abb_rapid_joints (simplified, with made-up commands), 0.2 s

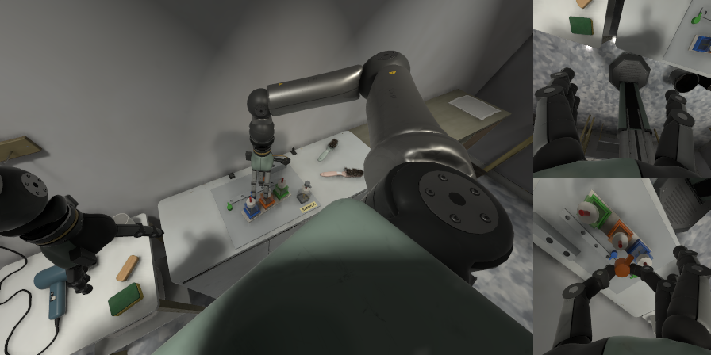R joints 93 58 -109 111 -74 -3 9, 461 -312 211, -2 2 -100, -69 73 3, 16, tips 0 -17 144, 23 78 145, 0 16 146, -23 78 145. L joints 122 33 -107 131 -73 21 -83, 391 124 381, 0 0 -100, 0 -100 0, 126, tips 0 76 145, 23 -74 147, 0 -74 147, -23 -74 147. Torso joints 884. Base. Head -39 53. Camera 113 -48 802, 46 -38 -80, -63 -78 0
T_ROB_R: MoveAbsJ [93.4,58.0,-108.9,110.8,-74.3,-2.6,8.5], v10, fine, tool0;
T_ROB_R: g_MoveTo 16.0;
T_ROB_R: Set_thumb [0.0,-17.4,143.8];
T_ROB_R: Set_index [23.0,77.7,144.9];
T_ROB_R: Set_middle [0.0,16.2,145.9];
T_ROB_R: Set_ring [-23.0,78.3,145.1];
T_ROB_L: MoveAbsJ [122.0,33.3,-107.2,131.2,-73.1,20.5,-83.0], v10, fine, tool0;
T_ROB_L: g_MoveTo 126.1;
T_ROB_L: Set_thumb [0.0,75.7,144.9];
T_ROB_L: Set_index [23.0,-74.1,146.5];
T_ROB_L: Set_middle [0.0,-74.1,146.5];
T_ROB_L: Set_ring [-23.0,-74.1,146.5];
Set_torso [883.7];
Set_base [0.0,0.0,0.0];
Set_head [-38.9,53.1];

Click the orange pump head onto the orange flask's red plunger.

T_ROB_R: MoveAbsJ [92.2,59.9,-108.3,111.5,-74.3,-3.5,16.5], v80, fine, tool0;
T_ROB_R: g_MoveTo 0.8;
T_ROB_R: Set_thumb [0.0,11.7,128.1];
T_ROB_R: Set_index [23.0,77.9,144.9];
T_ROB_R: Set_middle [0.0,-28.0,115.9];
T_ROB_R: Set_ring [-23.0,78.5,145.0];
T_ROB_L: MoveAbsJ [122.0,33.3,-107.2,131.1,-73.2,20.5,-83.1], v10, fine, tool0;
Set_base [-0.1,-0.2,0.0];
